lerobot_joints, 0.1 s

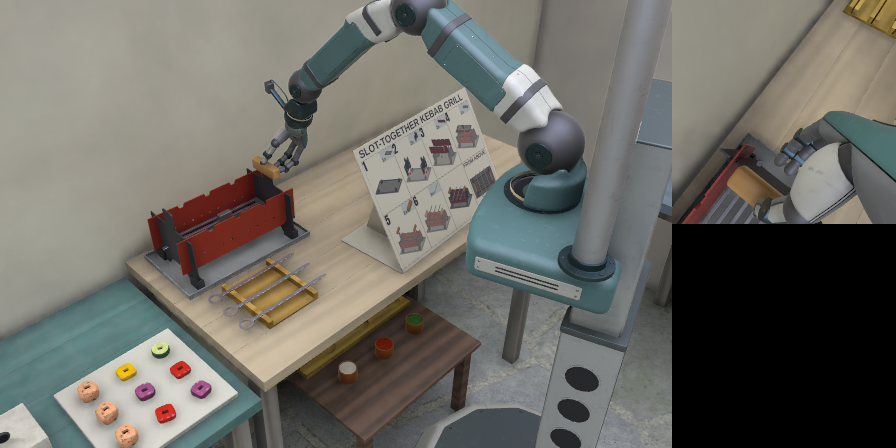R joints 8 50 85 28 106, 707 -61 173, 47 52 -71, -13 -76 -64, 39, tips 17 18 125, 21 72 125, 4 72 125. Torso joints 718. Base. Camera -146 1130 1042, 40 -70 -59, -88 -48 -2
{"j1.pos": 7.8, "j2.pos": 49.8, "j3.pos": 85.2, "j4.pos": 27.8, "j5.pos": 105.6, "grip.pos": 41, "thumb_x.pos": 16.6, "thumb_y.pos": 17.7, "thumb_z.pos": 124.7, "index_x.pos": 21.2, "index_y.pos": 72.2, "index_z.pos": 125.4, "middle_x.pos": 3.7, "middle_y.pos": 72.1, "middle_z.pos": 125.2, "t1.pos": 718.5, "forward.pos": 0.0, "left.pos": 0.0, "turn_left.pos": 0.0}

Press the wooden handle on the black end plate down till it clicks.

{"j1.pos": 8.5, "j2.pos": 49.0, "j3.pos": 85.0, "j4.pos": 30.0, "j5.pos": 104.5, "grip.pos": 12, "thumb_x.pos": 8.5, "thumb_y.pos": 46.7, "thumb_z.pos": 117.7, "index_x.pos": 21.2, "index_y.pos": 72.1, "index_z.pos": 125.4, "middle_x.pos": 3.7, "middle_y.pos": 72.2, "middle_z.pos": 125.2, "t1.pos": 717.5, "forward.pos": 0.0, "left.pos": 0.0, "turn_left.pos": 0.0}
